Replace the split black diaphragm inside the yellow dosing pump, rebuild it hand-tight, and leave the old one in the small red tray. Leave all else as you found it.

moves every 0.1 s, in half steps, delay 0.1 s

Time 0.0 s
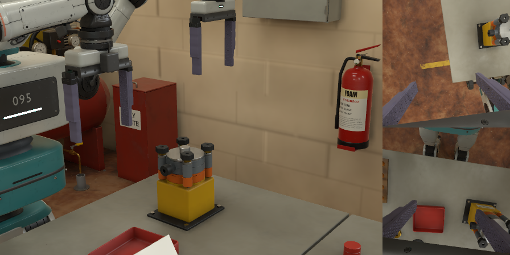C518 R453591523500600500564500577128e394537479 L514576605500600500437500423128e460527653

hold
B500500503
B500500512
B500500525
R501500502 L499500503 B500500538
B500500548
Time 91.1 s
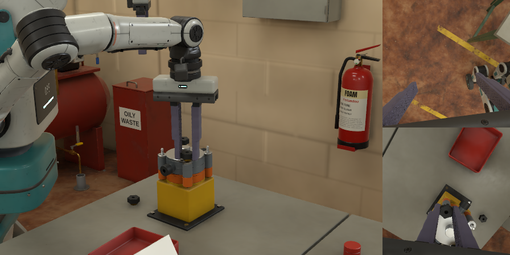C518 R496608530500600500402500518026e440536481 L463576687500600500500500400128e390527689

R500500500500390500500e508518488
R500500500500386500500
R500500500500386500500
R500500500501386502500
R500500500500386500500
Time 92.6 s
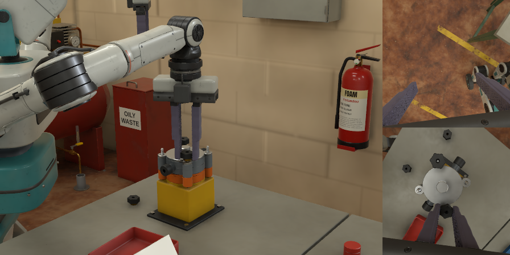C518 R496608530500600500600500490026e447553475 L463576687500600500500500400128e390527689

R500500500500386500500
R500500500500386500500
R500500500500384500500e504510500
R498500501500384500500
R498500501500386500500
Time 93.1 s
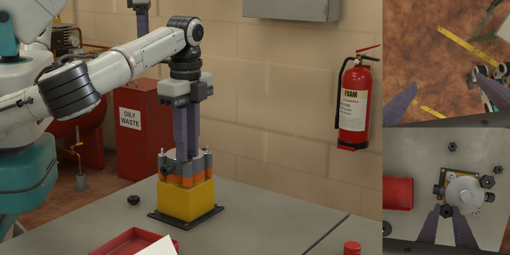C518 R497608530500600500554500584026e449556474 L463576687500600500500500400128e390527689

R498500501501386502500
R498500501501394502510
R500500500500434500500
R500500500500476500500
hold
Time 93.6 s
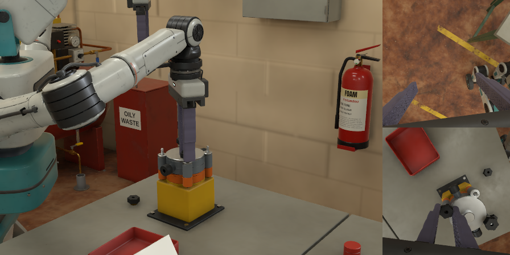C518 R497608530500600500474500597034e450560474 L463576687500600500500500400128e390527689

hold
hold
R500500500500550500500e496486500
R500500500500598500500
R500498500500612500500
R500500500500614500500
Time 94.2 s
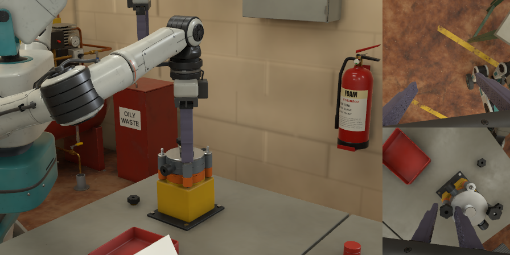C518 R497608530500600500510500600036e450558474 L463576687500600500500500400128e390527689

R500500500500614500500e492482501
R498500501500614500500
R500498500500614500500
R500500500500614500500
R500500500502616499500
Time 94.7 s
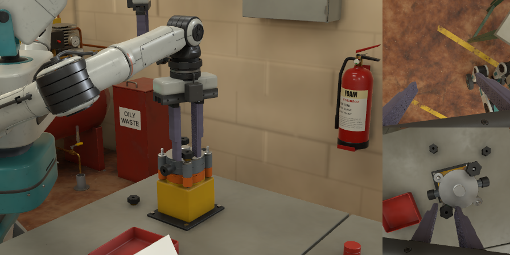C518 R496608530500600499593500538036e448555475 L463576687500600500500500400128e390527689

R500500500500616500500e489480500
R500500500500614500500
R501500502499614498500
R500500500500614500500
R500500500500614500500e491480504
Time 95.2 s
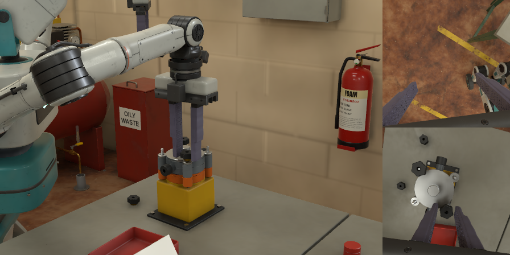C518 R496608530500600500576500435036e446550475 L463576687500600500500500400128e390527689

R500500500500614500500
R500500500500614500500
R500500500500614500500
R500500500500614500500e488476508
R500498500500614500500
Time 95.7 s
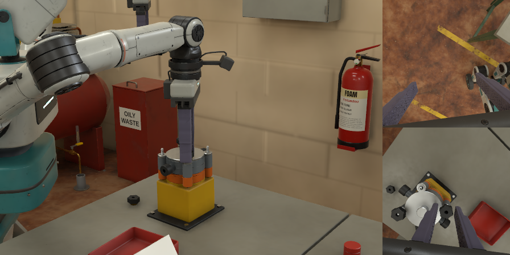C518 R496608530500600500477500403036e444546476 L463576687500600500500500400128e390527689

R500498500500614500500
R500500500500614500500
R500500500500614500500
R500500500498614501500e489474516
R500500500498606501464
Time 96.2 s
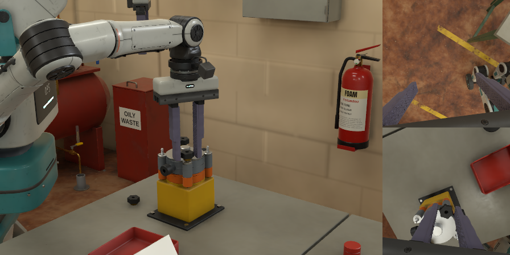C518 R496608530500600500403500475036e441540479 L463576687500600500500500400128e390527689

R500500500500566500500
R500500500500524500500
hold
hold
hold
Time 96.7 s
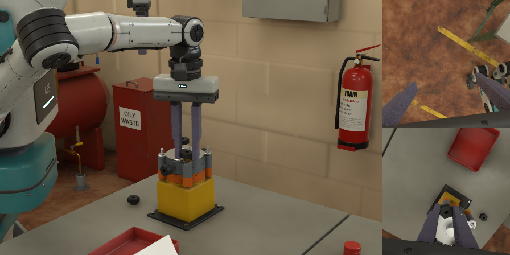C518 R496608530500600500404500526026e440536481 L463576687500600500500500400128e390527689

R500500500500490500500
R500500500500450500500
R500500500500408500500
R500500500500390500500
R500500500500386500500e508520488
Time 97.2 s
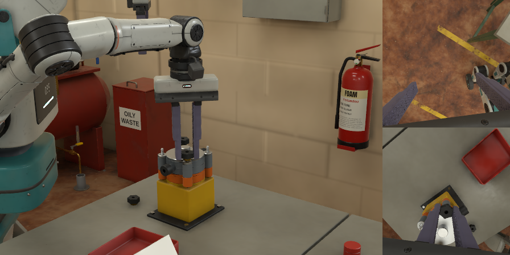C518 R496608530500600500402500479026e441539479 L463576687500600500500500400128e390527689

R500500500500386500500
R500500500500386500500
R500500500501384502500
R500500500501384502500e508518494
R500500500500386500500
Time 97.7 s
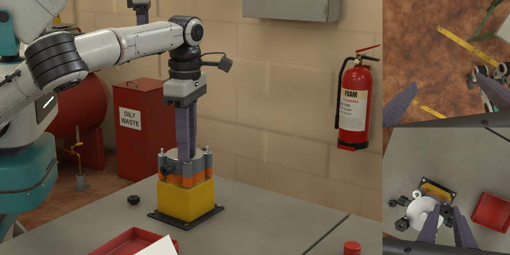C518 R496608530500600500474500403026e444545476 L463576687500600500500500400128e390527689

R500500500500386500500
R500500500500384500500
R500500500500384500500e505514496
R500500500500386500500
R500500500500386500500
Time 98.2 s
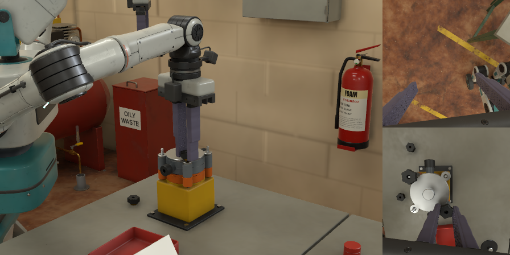C518 R496608530500600500574500432026e446550475 L463576687500600500500500400128e390527689

R500500500500384500500
R500500500500386500500
R500500500500386500500e506510499
R500500500500384500500
R500500500500384500500
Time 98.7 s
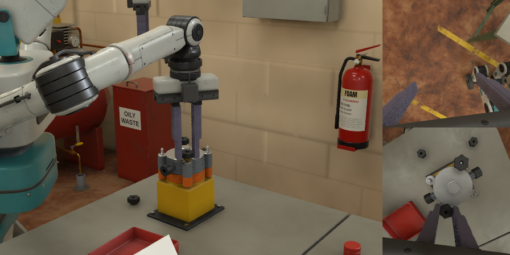C518 R496608530500600500594500534026e448554474 L463576687500600500500500400128e390527689

R500498500500386500500
R500496500500386500500e505508502
R500494500498384501500
R500492500500384500500
R500490500500394500500
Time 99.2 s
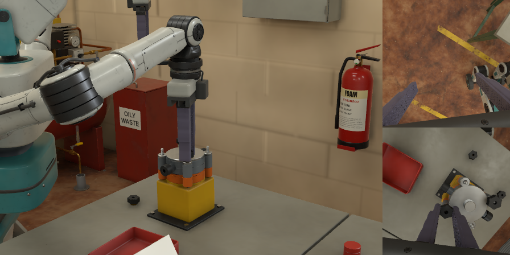C518 R496608530500600500512500599026e450558474 L463576687500600500500500400128e390527689

R498492501500434500500
hold
R500500500
hold
R500498500
R500486500
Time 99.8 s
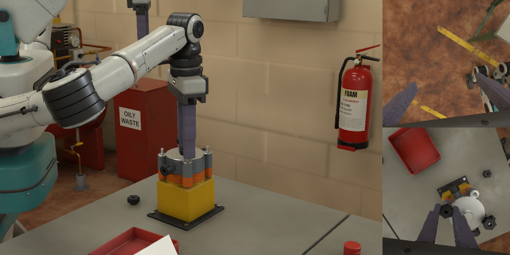C518 R496606530500600500473500596026e450560474 L463576687500600500500500400128e390527689

R499474503e497480508
R493472510500508500500e494468511
R487478519498520501500e492466512
R471492543500534500500e497472519
R456508568500544500500e504480524
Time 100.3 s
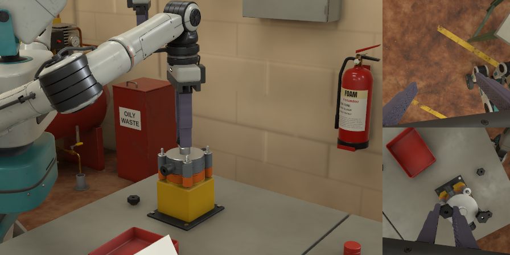C518 R494601533500600500483500599026e449554476 L463576687500600500500500400128e390527689

R447516583500552500500e509482531
R443516589500556500500e511480539
R442518587502558499500e511480543
R445526583503562501500e510480546
R451546577503568501500
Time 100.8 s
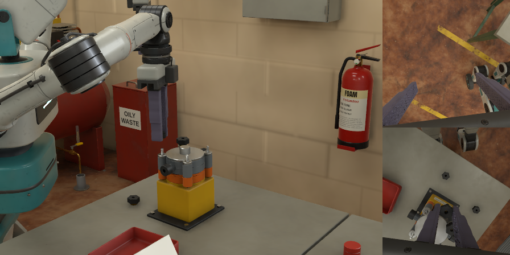C518 R479605556501600499534500594026e451548486 L463576687500600500500500400128e390527689

R460566564503572501500e518506540
R472586541503570501500
R486598522502564499500
R495604509500560500500
R499602503500556500500
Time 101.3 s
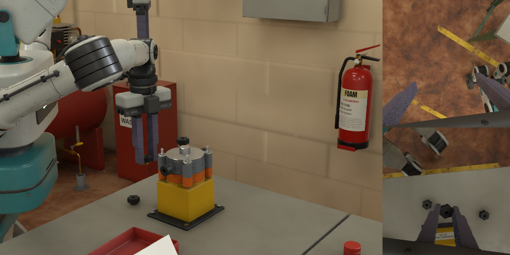C518 R471627569500600500583500555026e456550496 L463576687500600500500500400128e390527689

R500582500502544499500
R499558498502532499500
R499538498500518500500
R502522499
R502510499
